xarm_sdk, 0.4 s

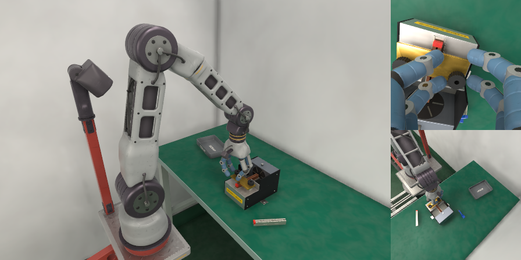R 684 -28 105, 0 1 -100, -30 95 0, 27, tips 18 -21 146, 18 21 147, -18 21 147, -18 -20 146. Base. Camera 118 -625 715, 48 74 -46, 83 -56 -3
arm.set_servo_cartesian([683.9, -28.5, 105.2, 179.8, 0.3, -162.6])
arm.set_gripper_position(180)
arm.move_thumb(18.5, -21.3, 146.3)
arm.move_index(18.4, 21.4, 146.6)
arm.move_middle(-18.4, 21.5, 146.6)
arm.move_ring(-18.4, -20.2, 146.1)
base.move(0.0, 0.0, 0.0)

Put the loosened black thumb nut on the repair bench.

arm.set_servo_cartesian([682.6, -23.3, 105.4, 179.8, 0.3, -180.8])
arm.move_middle(-18.4, 21.2, 146.5)
arm.move_ring(-18.4, -21.2, 146.0)
base.move(-0.1, 0.0, 0.0)
